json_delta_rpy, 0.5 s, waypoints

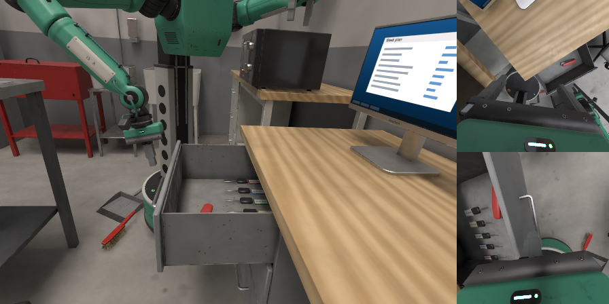R 370 -478 194, 23 7 -97, -70 -68 -22, 0. L 602 -60 650, 0 0 -100, 0 -100 0, 110. Camera 975 -849 532, -57 72 -39, 77 64 6

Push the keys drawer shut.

{"right": {"position": {"x": -18.1, "y": -15.3, "z": -102.2}, "rotation": {"roll": 6.9, "pitch": 2.1, "yaw": 2.8}}, "left": {"position": {"x": 0.7, "y": -0.6, "z": -0.5}, "rotation": {"roll": 0.0, "pitch": 0.1, "yaw": 0.0}}}
